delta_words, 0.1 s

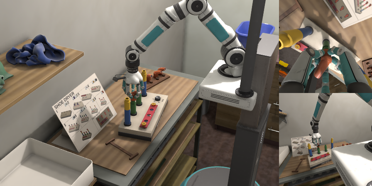R -35 1174 1861, 1 100 0, 56 0 83, 27, tips 0 -17 146, 21 -6 146, 13 19 147, -14 19 146, -19 -5 147. Base. Camera 1370, 0 53 85, 100 0 0

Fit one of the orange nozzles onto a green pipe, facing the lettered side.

R left 2 down 7 tipaway 0 close 15t500513493i483506491m485481487r511487492l519508488
